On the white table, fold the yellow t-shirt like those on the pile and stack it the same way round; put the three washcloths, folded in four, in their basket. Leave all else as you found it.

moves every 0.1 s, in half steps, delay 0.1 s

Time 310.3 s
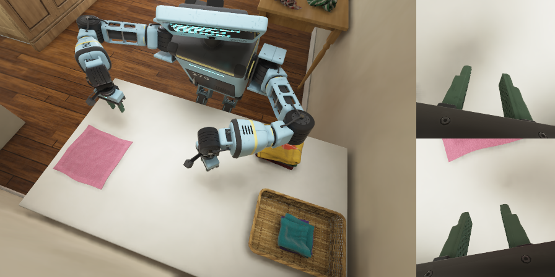C562 R395700399499600500407500537040e371648469 L502698331500600500456500590039e579644347

B502462493
B501463493
B501463493
B501464493
B501466493
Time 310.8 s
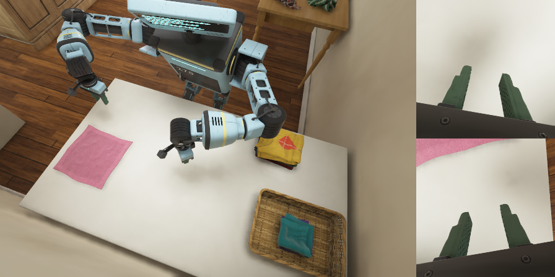C562 R374700409499600500408500539040e351648480 L479698338500600500459500591039e556644353

B501467493
B501469494
B501471495
B501474495
B500476495
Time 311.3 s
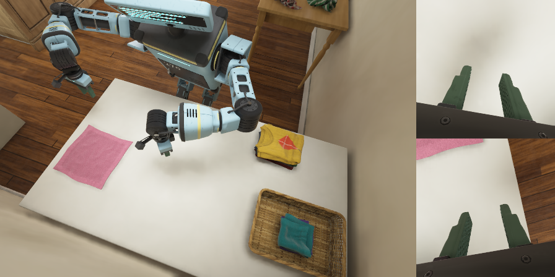C562 R357700419500600500409500541040e335648491 L460698346500600500461500592039e537644358

B500479496
B501482496
B501484497
B501487497
B500490498
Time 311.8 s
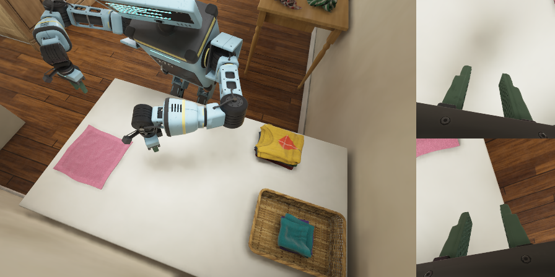C562 R346700425500600500409500542040e325648497 L448698350500600500462500593039e525644362

B500493499
B500496500
hold
hold
hold
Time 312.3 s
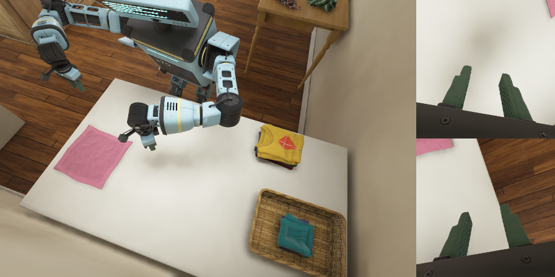C562 R344700426500600500410500543040e322648499 L446698351500600500463500593039e522644363

hold
hold
E495501
E474505
E442511
E413516
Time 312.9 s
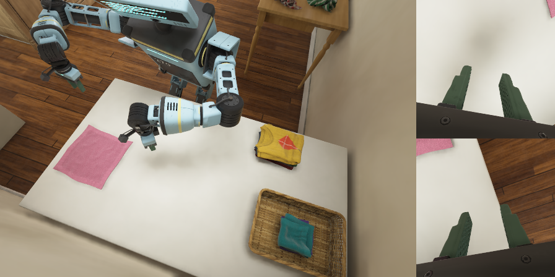C562 R344700426499600500410499543040e322648499 L446698351500600500463500593039e522644363

E399519
E405517
E432513
hold
hold
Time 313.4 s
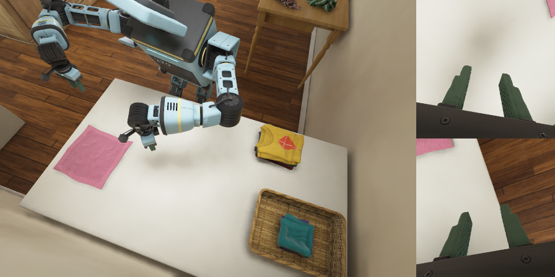C562 R344700426499600500410500543040e322648499 L446698351500600500463500593039e522644363

hold
hold
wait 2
L498500501
R500500494500492500500 L491500505500504500500
R504500489500486500500 L482500510500508500500
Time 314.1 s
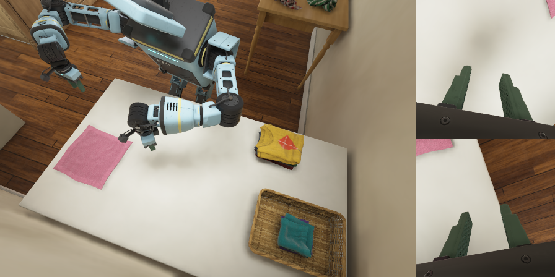C562 R344700426499600500409499542040e322648499 L445698351500600500463500593039e521644363

R504500486500482500500 L479502513500508500500
R503500485500480500500 L479502513500508500500
R503502485500480500500 L478502514500510500500
R504502486500478500500 L476504515500512500500
R503502485500476500500 L475506514500512500500
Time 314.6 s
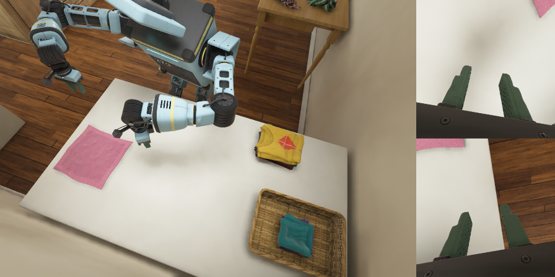C562 R345700422499600500403499525040e322648496 L439698355500600500471500596039e516644363

R503502482500476500500 L475506514500510500500
R504502480500476500500 L473506515500512500500
R504504483500476500500 L475506514500512500500
R503504482500474500500 L473508515500512500500
R503504482499472498500 L473510515500514500500e474496504
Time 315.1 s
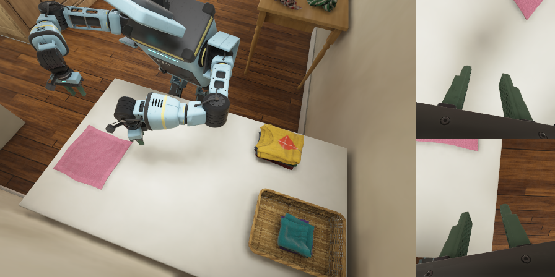C562 R346701418499600500400499502040e323648491 L432700359501600500482500598039e510645363

R503506482499472498500 L473512515500514500500e477498504
R503508482500472500500e504494480 L475512514500514500500
R502508480500472500500 L475514514500514500500
R503506479500472500500 L474512512498514501500
R502510480502472499500 L475516514500514500500
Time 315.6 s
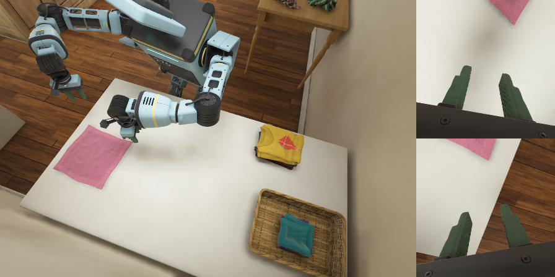C562 R346703412500600500403500475040e323647486 L425703363500600500495500600039e502645364

R502510480500470500500 L473516515500514500500
R502510480500470500500 L476518512500514500500
R502512480500470500500 L476518512501514502497
R500512482500470500500 L477518510500514500500
R500514482500470500497 L477518510500514500500
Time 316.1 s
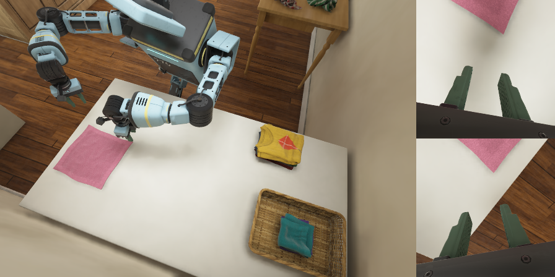C562 R347706406500600500416500446040e325649480 L418709366500600500510500599036e494649365

R500514482500470500500 L477518510500514500500
R500514482500472500500e504500486 L479520510500514500500
R500514482499472498500e506500482 L481520508500514500500
R500516482499472498500 L480520507500514500500
R498516483500472500500 L481518506500514500500
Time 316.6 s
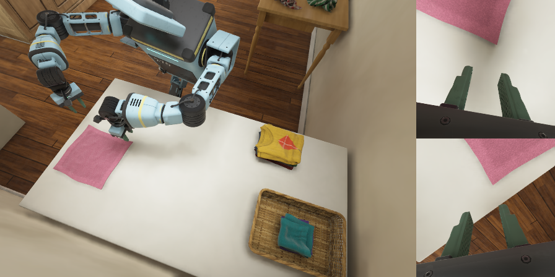C562 R347710402500600500432500427037e325650476 L412713369501600500522500597036e489652367

R498516483500472500500 L481518506500512500500
R498516483500474500500 L484518506501512502500
R497518484500476500500 L484520506500510503500
R498518486500476500500 L484520503498506501500
R498518486500476500500 L484520503
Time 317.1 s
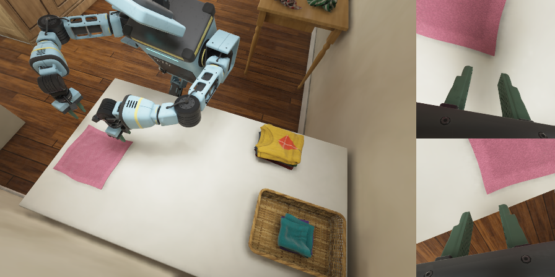C562 R346715397500600500452500412037e327652471 L408719370500600500533500594036e485655368

R497518487500478500500 L487522503
R497520487500480500500 L490522503
R497526487 L491522502
R497536487e504508489 L490524503e487506506
R498544489499500498500 L490524503
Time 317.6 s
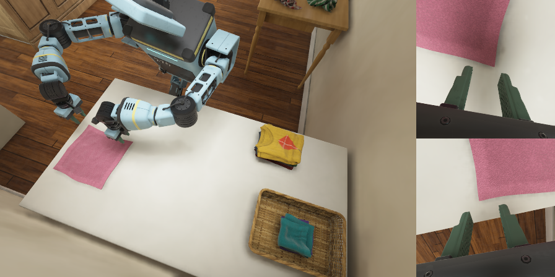C562 R345721394500600500467500406037e328655468 L405725371500600500533500594036e481659370

R499542490 L493518501
R499528496 L497512500
R499510498
hold
hold
R502506499 L499506498
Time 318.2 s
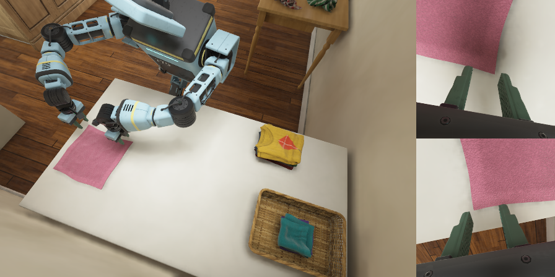C562 R345728392500600500467500406037e329658466 L403728371500600500533500594036e479660371

R502514499 L499514496
R502518496 L499518496
R502520496 L499520496
R503524497 L500522497
R502524499 L500524497
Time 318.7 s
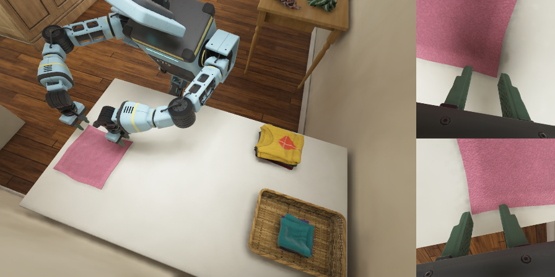C562 R345733392500600500467500406037e329661465 L403732370500600500533500594036e479663371

R502524499 L499524498
R502524499 L499524498
R500524500 L499522498
R500520500 L499520498
R500518500 L500520500
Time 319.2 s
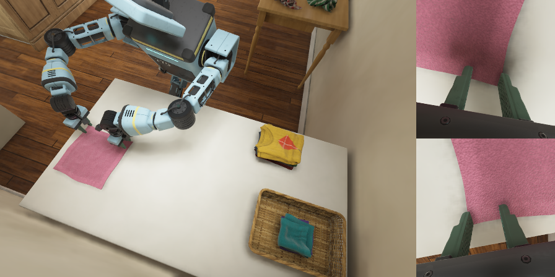C562 R345738392500600500467500406037e330664464 L403738370500600500533500594036e478667372

R500516500 L500516500
R500510500500500500497 L502508499
L502506499
hold
hold
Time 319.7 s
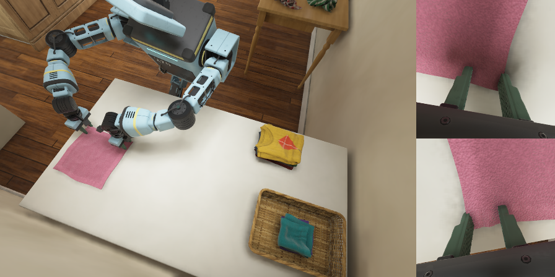C562 R345741391500600499467500406034e330665464 L403741370500600500533500594036e478668372

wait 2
R499506498500500500494 L500506497502500499494
R499506496500500500490e504494489 L498506494502500499490
R498506494e503494492 L499506493
R498506494503500500492 L499504493500500500490
R496506493 L498506491
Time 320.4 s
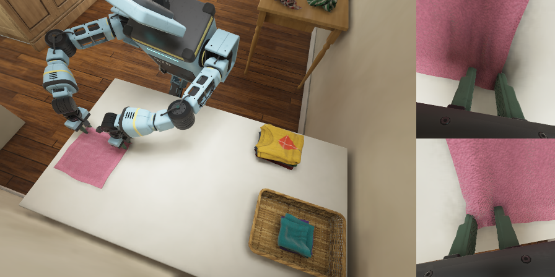C562 R345741391500600499467499406019e330664463 L403741369500600500533500594021e477668372

R498506494502500499494 L498506491500500500494
R496506495 L498506491
R496506495500500500496 L498506491500500500495
R495506494 L498506489
R495506494 L499506490
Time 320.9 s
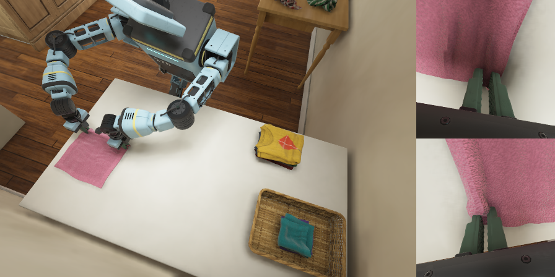C562 R345741389500600500467500406007e331664461 L402741367499600500533500594010e477669373

R496506495
hold
hold
L500506497499500498495
hold
L500506494
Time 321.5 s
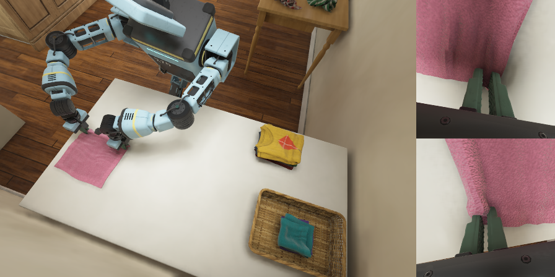C562 R345741388500600500467500406007e332664461 L402741367500600500534500594008e477669373

hold
hold
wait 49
R497492500 L502492499
R498478501 L504478499e503480495
R500470503 L506470500
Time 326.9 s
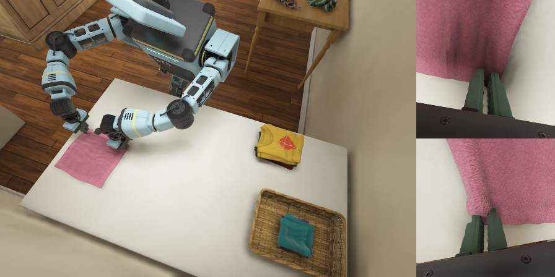C562 R345740388500600500467500406006e331664461 L401740367500600500534500594004e477668373

R502464506501500502495 L505464503
R502462506 L505462503
R502462506 L507464505
R504460507500500500500 L508462506
R505460509 L509460508
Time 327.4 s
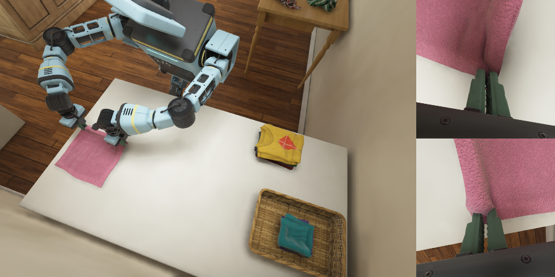C562 R345731389500600500467500406006e330660462 L403730367500600500533500594004e479663371

R508458512e497474508 L512458511
R510458512 L513458512
R512456514 L515458511
R513456518 L517458514e516468494
R513454518 L517454517
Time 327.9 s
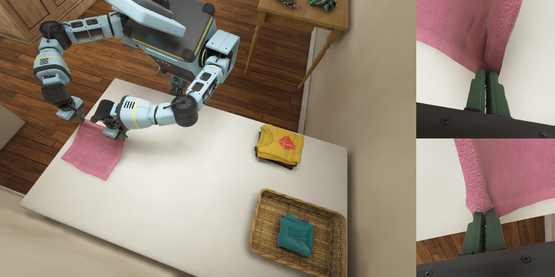C562 R349718392501600500467500406004e329653466 L406718371500600500533500594004e483654369

R516454518501500502500 L518454518
R517452520 L521454519
R518454521 L524454519
R518454521 L524456522
R519454523e498474513 L524456522
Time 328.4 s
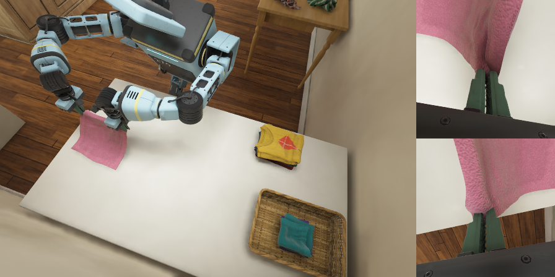C562 R353707396500600500467500406004e328649469 L410706375499600500533500594004e487649368

R519454523e500472513 L524456522e511482498
R519454523e499484508 L523454520e514470501
R518458524501500502500e499484511 L524460522
R518454521e502470511 L521454521
R519458523e502476509 L524460522500500497500
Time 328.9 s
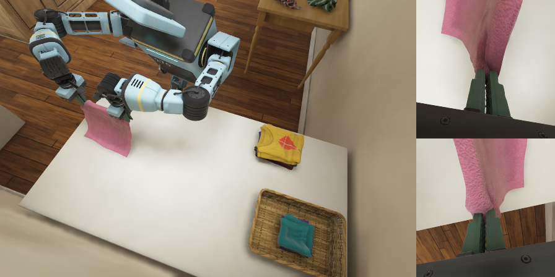C562 R360694402501600499467500406004e328642472 L417693382499600500533500594004e493640368

R519458523501500502500 L525458520
R519460523 L524462522
R519462523 L524464522
R519462523 L524464522
R518464524 L524464522
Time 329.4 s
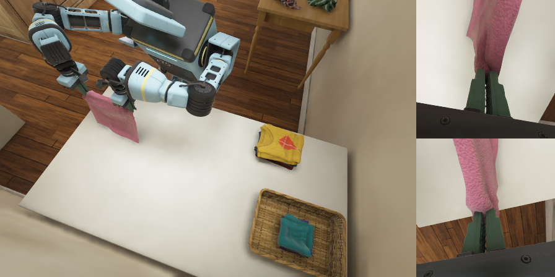C562 R365684407501600500467500406004e328638474 L422683387500600500533500594004e496635368

R518466524 L524468522
R519468523 L524468522
R518470521 L523470520
R517470520 L521472519
R517472520 L521474519
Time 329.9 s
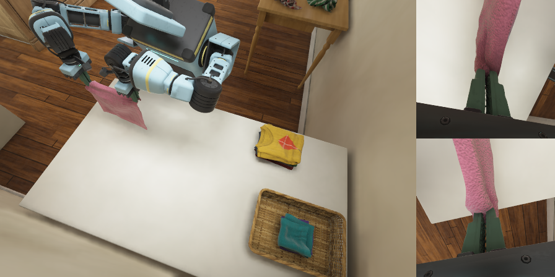C562 R371675413501600500467500406004e329635476 L428674393499600500533500594004e500630369

R517474520500500503500e505480506 L521474519
R516476518e505478506 L520478517e511482507
R513478518 L519480516e511480507
R506486510 L511488509
hold
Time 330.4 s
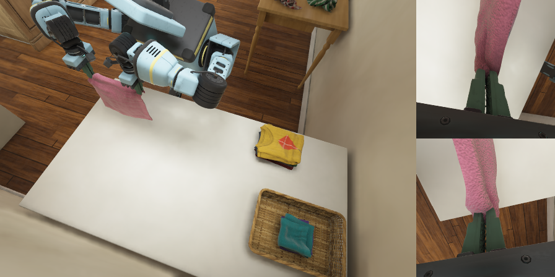C562 R376668418500600499467500406004e330630477 L433667398499600500533500594004e503626370

L502500499
R498500501
hold
hold
hold
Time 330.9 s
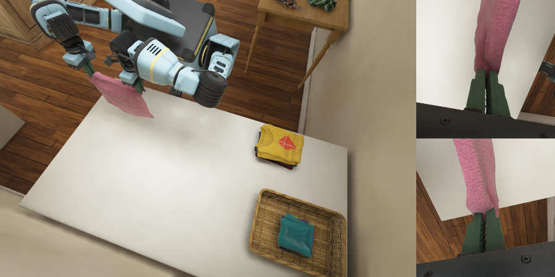C562 R377667418501600499467500406004e330630477 L433666398499600500533500594004e504625370

hold
hold
hold
hold
hold
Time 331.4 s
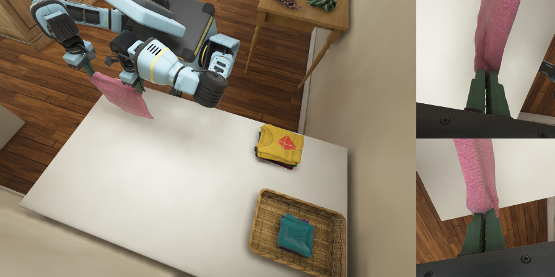C562 R377667418501600499467500406004e330630477 L433666398499600500533500594004e504625370

hold
hold
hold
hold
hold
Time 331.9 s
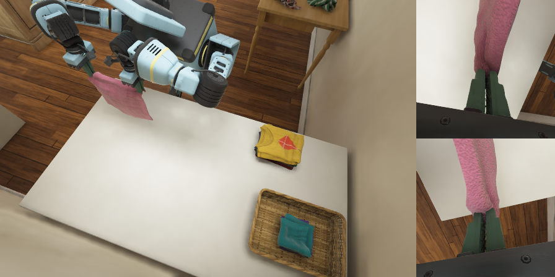C562 R377667418501600499467500406004e330630477 L433666398499600500533500594004e504625370

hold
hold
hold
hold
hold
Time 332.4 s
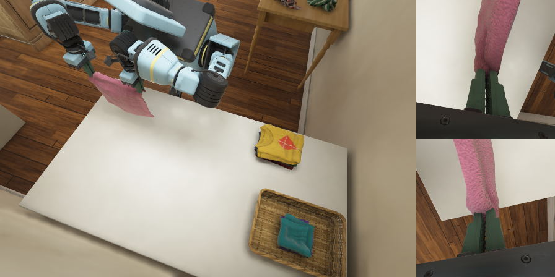C562 R377667418501600499467500406004e330630477 L433666398499600500533500594004e504625370

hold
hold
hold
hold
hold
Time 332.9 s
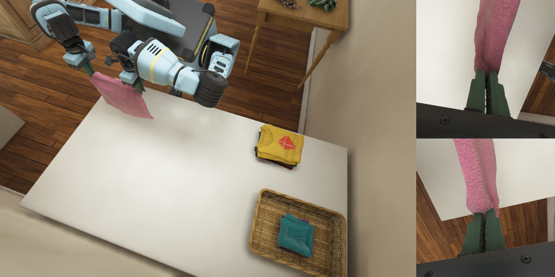C562 R377667418501600499467500406004e330630477 L433666398499600500533500594004e504625370

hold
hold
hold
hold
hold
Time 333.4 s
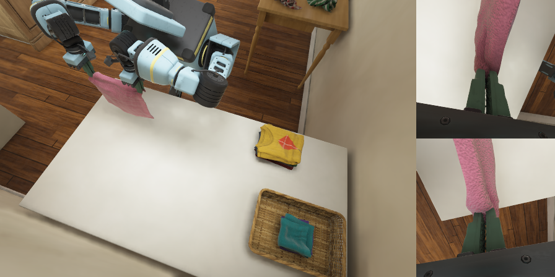C562 R377667418501600499467500406004e330630477 L433666398499600500533500594004e504625370

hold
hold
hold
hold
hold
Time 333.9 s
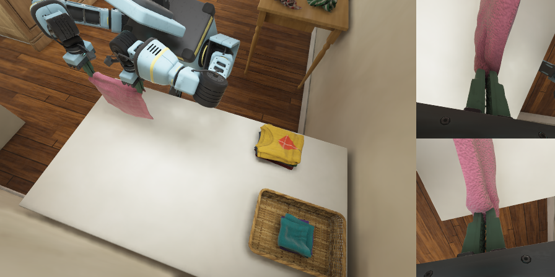C562 R377667418501600499467500406004e330630477 L433666398499600500533500594004e504625370

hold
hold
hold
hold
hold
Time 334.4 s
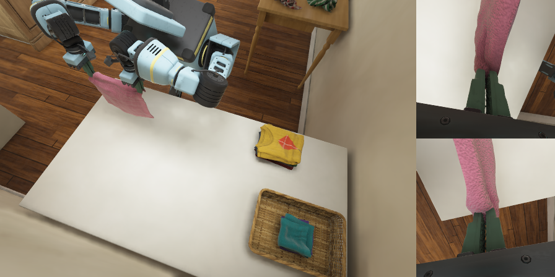C562 R377667418501600499467500406004e330630477 L433666398499600500533500594004e504625370

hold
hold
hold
R496512501 L502514499
R496524498 L500526497
